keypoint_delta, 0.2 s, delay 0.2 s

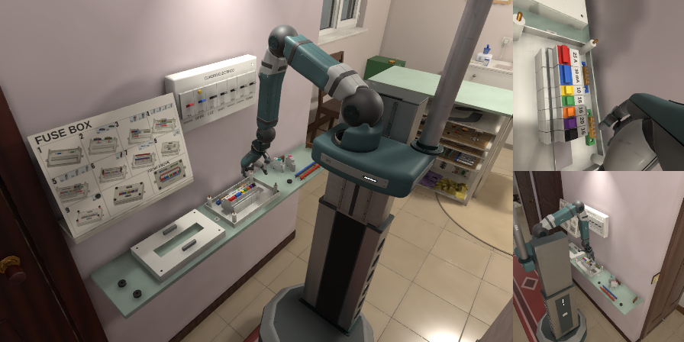R 15 814 1189, 34 91 24, -94 31 16, 54, tips 15 0 124, 15 94 126, 6 44 74. Base. Camera 936, 1 56 83, 100 -3 0

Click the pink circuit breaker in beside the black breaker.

R505499486510468559516499504t500500500i500500500m500500500
